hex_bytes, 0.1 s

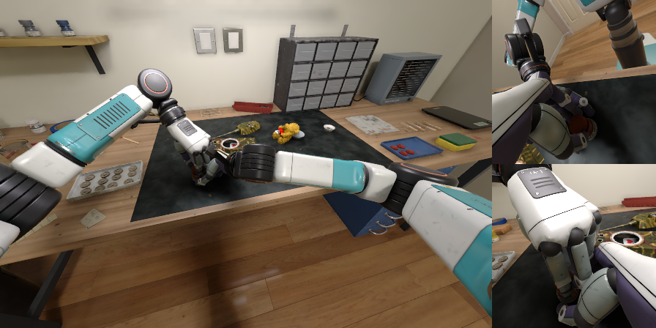R -134 342 350, -73 68 -5, -7 0 100, 26, tips 15 16 122, 15 78 123, 6 36 87, -9 32 78, -18 32 70. L -140 317 346, 1 100 0, -84 0 55, 22, tips 16 -27 122, 24 -64 123, 7 -63 123, -8 -28 64, -17 -31 57. Camera 356, 0 66 76, 100 0 0

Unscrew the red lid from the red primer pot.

800800800800800800B698008008007F9812802800800800800800800800800800800800800800800800EC77FD7F3800800800800800800800800800800800800800
